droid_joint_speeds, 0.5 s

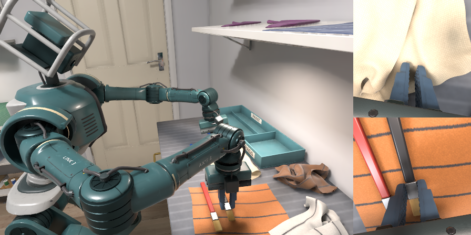R joints 87 52 -87 87 88 -89 -52, 515 -306 25, 1 2 -100, 100 -6 1, 17. L joints 80 9 -76 63 75 -84 -48, 585 0 24, 15 -17 -97, -97 16 -18, 10. Torso joints 266. Base. Camera 345 -774 498, 9 92 -39, 99 -13 -7

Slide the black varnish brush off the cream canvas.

[-0.02, 0.06, 0.00, -0.06, -0.01, 0.01, -0.23, 0.90, 0.06, 0.06, -0.02, 0.24, 0.07, -0.17, 0.27, 0.80, 0.004, 0.000, 0.000, 0.000]
